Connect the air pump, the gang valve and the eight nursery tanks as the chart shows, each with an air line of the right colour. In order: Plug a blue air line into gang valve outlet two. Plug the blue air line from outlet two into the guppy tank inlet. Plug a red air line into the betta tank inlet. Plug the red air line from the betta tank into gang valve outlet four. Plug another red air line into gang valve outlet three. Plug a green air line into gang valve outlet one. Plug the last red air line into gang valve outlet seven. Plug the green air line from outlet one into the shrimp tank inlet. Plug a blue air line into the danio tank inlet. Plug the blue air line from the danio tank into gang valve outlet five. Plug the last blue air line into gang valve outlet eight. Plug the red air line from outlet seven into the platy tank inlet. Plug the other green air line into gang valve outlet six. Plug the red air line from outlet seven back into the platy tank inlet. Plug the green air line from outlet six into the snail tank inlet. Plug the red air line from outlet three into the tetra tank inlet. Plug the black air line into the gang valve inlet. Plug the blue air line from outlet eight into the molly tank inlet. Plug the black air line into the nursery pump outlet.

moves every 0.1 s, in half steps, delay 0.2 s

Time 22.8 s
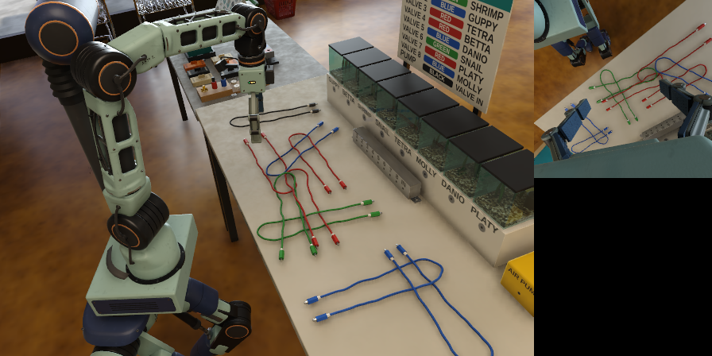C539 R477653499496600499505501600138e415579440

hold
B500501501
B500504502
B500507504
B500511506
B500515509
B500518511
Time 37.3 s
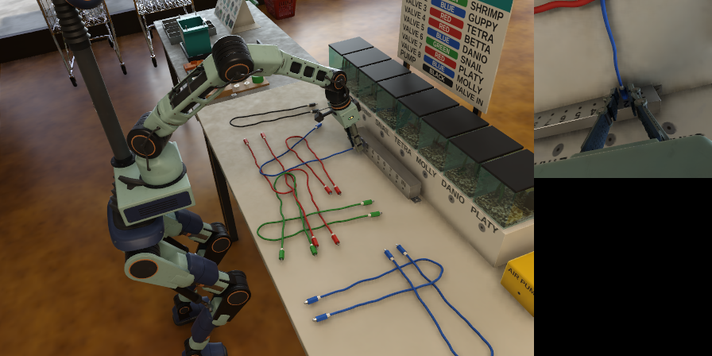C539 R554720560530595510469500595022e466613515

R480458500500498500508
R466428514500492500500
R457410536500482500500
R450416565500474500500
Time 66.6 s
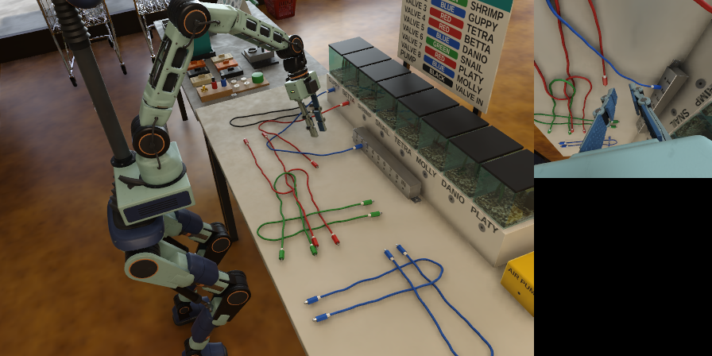C539 R520702560524594474577498564031e439591539

R485562469500526503500
R495540489500510500500
R500518497
R500508500500500500500
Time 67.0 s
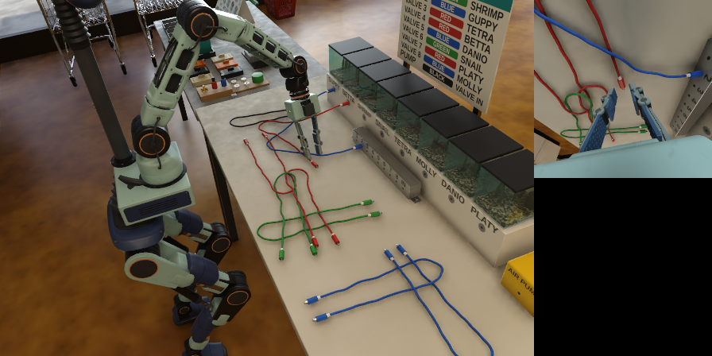C539 R516715550515594469591499542031e444594541

hold
hold
R500500500
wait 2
R498508501
R498514501500498503500
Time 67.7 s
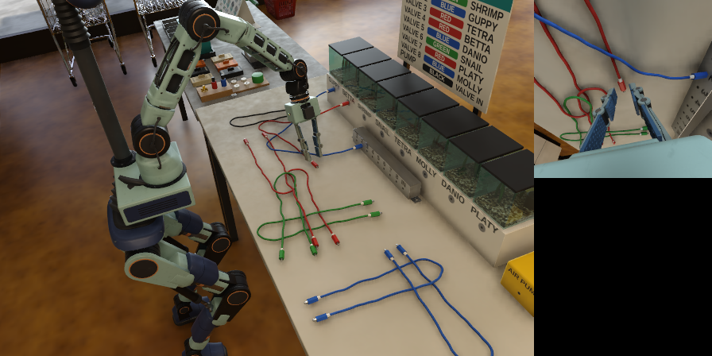C539 R516717550515594469591499542031e445595541

R500520503
R501522502
R500520500
R500514500
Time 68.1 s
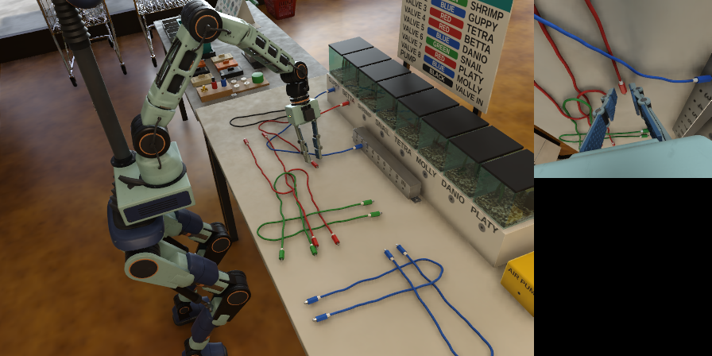C539 R516720550514594469590500543031e447596542

R500508500
R500506500
hold
hold
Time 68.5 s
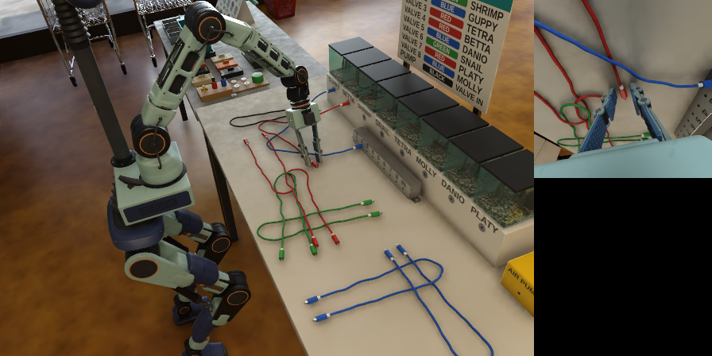C539 R516723550515594469590500543031e448597543

R498502501500500500490
R498502501500500500490
R500502500500500500490
R500500500500500500478
